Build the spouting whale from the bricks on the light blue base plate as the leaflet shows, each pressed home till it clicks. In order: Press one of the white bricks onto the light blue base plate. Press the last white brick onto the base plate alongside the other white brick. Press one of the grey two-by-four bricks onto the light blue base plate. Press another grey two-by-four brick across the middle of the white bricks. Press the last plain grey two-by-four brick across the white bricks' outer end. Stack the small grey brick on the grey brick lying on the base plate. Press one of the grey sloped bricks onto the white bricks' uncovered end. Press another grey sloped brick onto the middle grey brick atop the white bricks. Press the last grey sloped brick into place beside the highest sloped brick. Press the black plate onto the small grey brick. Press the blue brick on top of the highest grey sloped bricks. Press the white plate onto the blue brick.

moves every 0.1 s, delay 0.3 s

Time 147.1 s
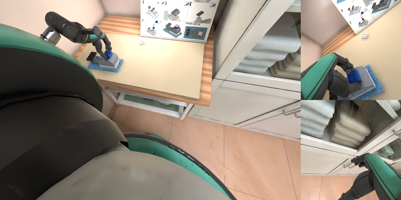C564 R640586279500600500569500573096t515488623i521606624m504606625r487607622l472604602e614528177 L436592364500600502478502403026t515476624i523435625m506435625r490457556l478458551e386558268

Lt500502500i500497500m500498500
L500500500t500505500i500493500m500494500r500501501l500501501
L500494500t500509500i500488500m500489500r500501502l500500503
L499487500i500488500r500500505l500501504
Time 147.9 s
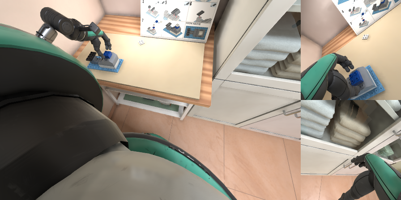C564 R640586279500600500569500573096t515488623i521606624m504606625r487607622l472604602e614528176 L436588362500600501478501403049t515486624i524421625m506422625r490458559l478459554e386558267

Lr500500502
hold
Ll501500501
Lt500502501i499496501m500505498l501500500
Lt500511502i497486502m499520487
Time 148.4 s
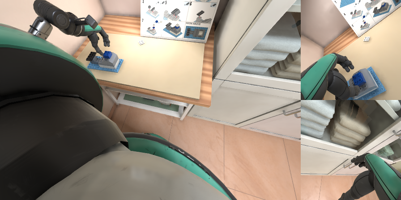C564 R640586279500600500569500573096t515488623i521606624m504606625r487607622l472604602e614528176 L436584363500600502478502403046t515484624i524423625m506423625r490460566l478460559e386557269

Lt500521501i495477500m499528472
Lt500524498i494477497m500526459
Lt501517497i495486496m501513465
Lm501504483
Lm501502493
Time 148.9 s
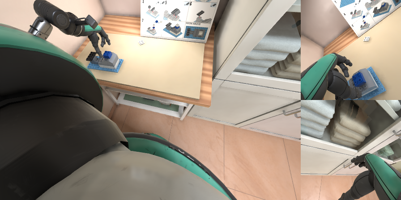C564 R640586279500600500569500573096t515488623i521606624m504606625r487607622l472604602e614528176 L436584363500600501478502403059t515500626i520404627m505448604r490460566l479460559e386557269

Li499499500m500500496
hold
hold
hold
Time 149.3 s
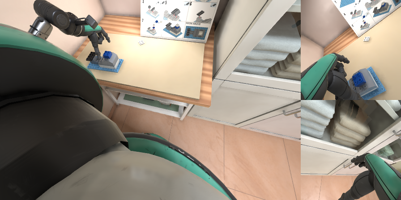C564 R640586279500600500569500573096t515488623i521606624m504606625r487607622l472604602e614528176 L436584363500600501478502403071t515512623i516394623m506457577r490460566l479460559e386557269

L507495508500497500500t499493501i500503501e498492513
L515490517500493500500t499487501i500508502
L525492527500488501500t500486500i500511502
L532496535500484500500t500488495i500512500
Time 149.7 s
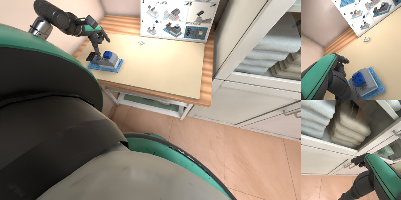C564 R640586279500600500569500573096t515488623i521606624m504606625r487607622l472604602e614528176 L436584363500600501478501402072t516512623i515394624m506456574r490460566l479460559e386557269

L535498539500482500500t500489489i500511494
L535499540500482500500t501488484i500511489
L535500540500482500500t500494490i501512483
L535502539500482500500t500495493i501509488
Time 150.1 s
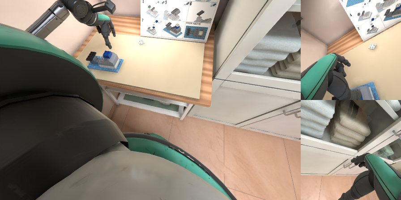C564 R640586279500600500569500573096t515488623i521606624m504606625r487607622l472604602e614528176 L448582375500600501496501400047t515494622i515409625m506456574r490460566l479460559e387549285

L535505539501482500500t500497497i500503494e551439551
L534511538501483500500t500498499i499499501e559456544
L533523534500485499500t501492498i501506498m500500498r500500498l500500499
L528532529500487499500t500500499i500501499m500501500r500500501l500501501e561486530
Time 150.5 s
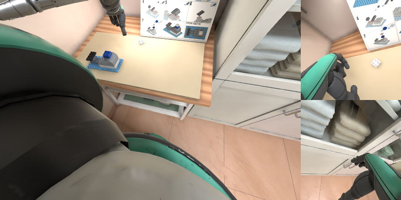C564 R640586279500600500569500573096t515488623i521606624m504606625r487607622l472604602e614528176 L462582392500600500522500402030t516484608i516423608m506456574r490460566l479460559e399525311

L518539519501492499500t500501499m500500501r500500501e549495521
L509539510501496500500m500500501r500500501e534502513
L502533503i500499500e520506508
L500524499e513505506
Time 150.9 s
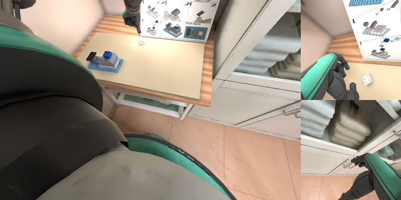C564 R640586279500600500569500573096t515488623i521606624m504606625r487607622l472604602e614528176 L475592405500600500542500409024t516480606i516426607m506457574r490460566l479461559e424512327

L499513499e506502502
hold
hold
hold
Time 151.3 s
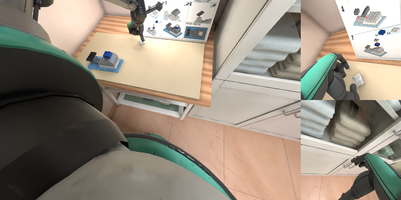C564 R640586279500600500569500573096t515488623i521606624m504606625r487607622l472604602e614528176 L477605406500600501543501410027t516482606i516424608m506456574r490460566l479461560e435513331

hold
L499507498
L498515496
L498521496
L500521499
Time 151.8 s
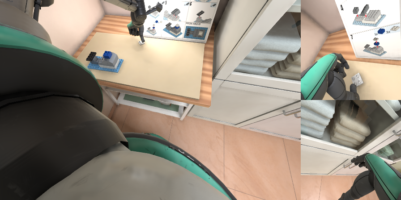C564 R640586279500600500569500573096t515488623i521606624m504606625r487607622l472604602e614528176 L476605406500600501543501410027t516482606i516424608m506456574r490460566l479461560e435513331

L500513500
L500504500
hold
hold
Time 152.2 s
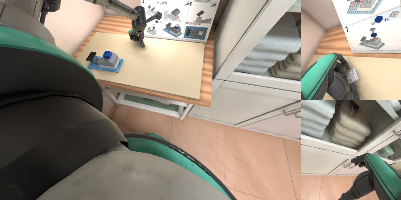C564 R640586279500600500569500573096t515488623i521606624m504606625r487607622l472604602e614528176 L476613406500600501543501410027t516482606i516424607m506456574r490460566l479461560e437516332

Lt501496500i500505500
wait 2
Lt501497500i501504500
Li501504500
Li501504501
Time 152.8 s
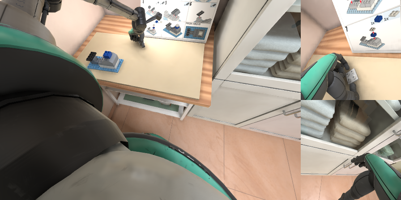C564 R640586279500600500569500573096t515488623i521606624m504606625r487607622l472604602e614528176 L476614406500600501543501410023t516480606i517427607m506456574r490460566l479461560e437517332

Lt500498501i500504501
Lt501496501i500504501
Lt500496500i500505500
Lt501495500i501505500
Lt500499499i500502499r500500499l500499499
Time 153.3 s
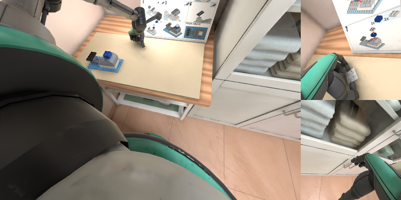C564 R640586279500600500569500573096t515488623i521606624m504606625r487607622l472604602e614528176 L476613406500600501543501410018t516478607i517432608m506456574r490460566l479461560e437517332

Lt500497499i500503499m500500497r500500497l501500498
L500500500l501500497
L500496500t501496499i501504499m500500497r500500497l501500497
L500492500m500500497r500500497
L500490499i501505498m500500497r500500497l500500498
L500489499t499497499m500500497r500500497l500500498
L500488500
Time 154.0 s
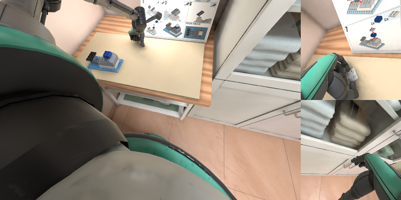C564 R640586279500600500569500573096t515488623i521606624m504606625r487607622l472604602e614528176 L476613405500600501543501410016t517475607i517433608m506456571r490460563l479461557e437516332

L500491500m500500497r500499498l501499498
L500495500
hold
Lm500499499r500499499l500499499
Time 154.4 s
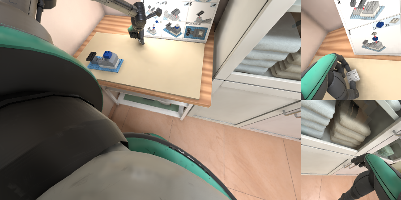C564 R640586279500600500569500573096t515488623i521606624m504606625r487607622l472604602e614528176 L476609405500600501543501410015t517475607i518433608m506456568r490460560l479461555e436514331

hold
L500493500
L500480500r499499499
L498466498500501499500
L495455494500502498500
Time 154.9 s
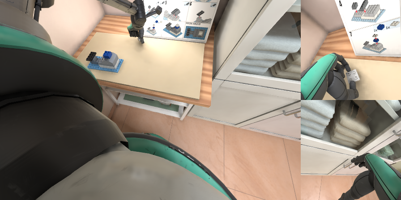C564 R640586279500600500569500573096t515488623i521606624m504606625r487607622l472604602e614528176 L476608405500600501543501410016t517475607i518433608m506455565r491459558l479459553e435514331

L487454487501505497500
L478460478502510495500
L474472473502512493500
L475484473502512492500
